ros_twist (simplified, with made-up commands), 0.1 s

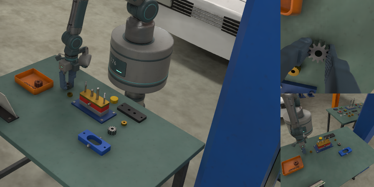R 453 8 13, 1 0 -100, -98 -19 -1, 32. Base. Camera 1369 1477 1170, -57 -60 -56, -77 62 12

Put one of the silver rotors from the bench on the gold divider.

twist: {linear: {x: -0.001, y: -0.002, z: -0.003}, angular: {x: -0.01, y: 0.02, z: 0.01}}
gripper: {position: 0.000}
cmd_vel: {linear: {x: 0.000, y: 0.000}, angular: {z: 0.00}}
